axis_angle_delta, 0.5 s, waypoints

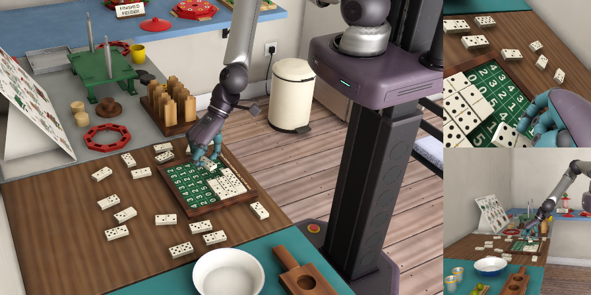R 443 -72 41, 0 1 -100, 95 32 0, 11, tips 18 29 107, 18 64 108, 6 45 63, -10 42 57, -22 42 51. Base. Camera 910 896 869, -38 -72 -58, -89 45 3

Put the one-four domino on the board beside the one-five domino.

position: -4.0 -1.1 -0.9; rotation: -0.01 0.00 -1.00 18.9; gripper: 0.0; thumb: 0.0 0.5 -0.2; index: 0.1 -0.7 -0.3; middle: 0.0 0.0 0.0; ring: 0.0 0.0 0.0; little: 0.0 0.1 0.0
base: 0.0 0.0 0.0
